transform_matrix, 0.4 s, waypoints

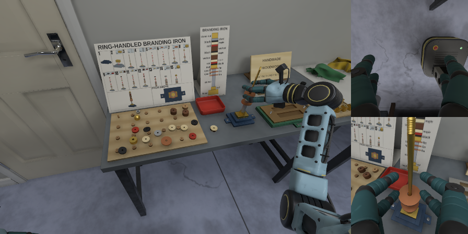R 570 -405 943, 85 31 -43, 35 -94 1, 34, tips 19 -25 131, 19 25 131, -19 26 131, -19 -26 131. L 251 369 789, 0 0 -100, 0 -100 0, 112, tips 19 66 131, 19 -66 131, -19 -66 131, -19 66 131. Base. Head -12 45. Camera 131 -17 1302, 69 -15 -71, -21 -98 0
right matrix: 0.401 0.351 0.846 0.570 0.161 -0.936 0.313 -0.405 0.902 0.011 -0.432 0.943; gripper: 0.034; thumb: 0.019 -0.025 0.131; index: 0.019 0.025 0.131; middle: -0.019 0.026 0.131; ring: -0.019 -0.026 0.131
left matrix: 1.000 0.000 -0.002 0.251 0.000 -1.000 -0.001 0.369 -0.002 0.001 -1.000 0.789; gripper: 0.112; thumb: 0.019 0.066 0.131; index: 0.019 -0.066 0.131; middle: -0.019 -0.066 0.131; ring: -0.019 0.066 0.131
base: 0.000 0.000 0.000
head: -0.208 0.784

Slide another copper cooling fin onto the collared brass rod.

right matrix: 0.404 0.350 0.845 0.570 0.161 -0.937 0.311 -0.404 0.901 0.011 -0.435 0.935; middle: -0.019 0.013 0.127; ring: -0.019 -0.014 0.128
left matrix: 1.000 0.000 -0.001 0.251 0.000 -1.000 -0.001 0.369 -0.001 0.001 -1.000 0.789
